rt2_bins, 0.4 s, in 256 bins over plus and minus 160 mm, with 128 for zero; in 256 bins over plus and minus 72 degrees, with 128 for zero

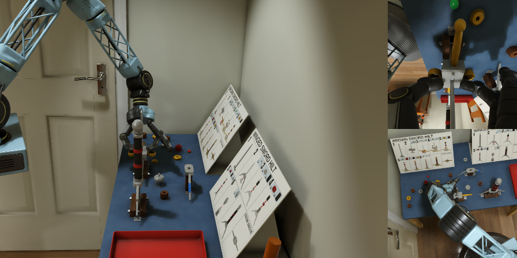R 600 28 103, -14 -50 -86, 93 -36 5, 34, tips 0 -30 158, 30 109 169, 0 26 160, -30 110 169. Camera 113 -1361 791, 42 82 -37, 90 -44 4

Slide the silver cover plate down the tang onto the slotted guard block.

0 128 128 128 128 128 128 198 128 125 129 128 128 128 128 132 129 128 128 128
